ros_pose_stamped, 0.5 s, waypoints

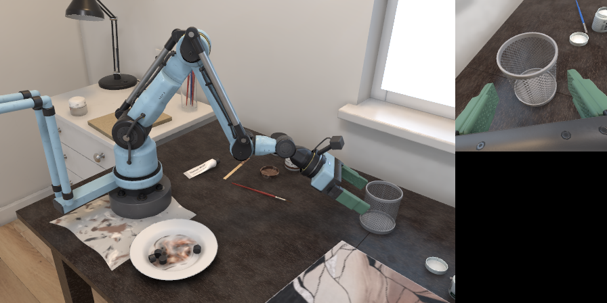R 455 302 77, 77 41 -49, 47 -88 0, 94. Camera 751 -505 641, -58 65 -49, 75 67 0
pose: {position: {x: 0.4547, y: 0.3020, z: 0.0766}, orientation: {x: -0.836, y: -0.208, z: -0.493, w: 0.121}}
gripper: {position: 0.0939}

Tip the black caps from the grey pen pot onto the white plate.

pose: {position: {x: 0.4247, y: 0.2858, z: 0.1115}, orientation: {x: -0.836, y: -0.207, z: -0.493, w: 0.121}}
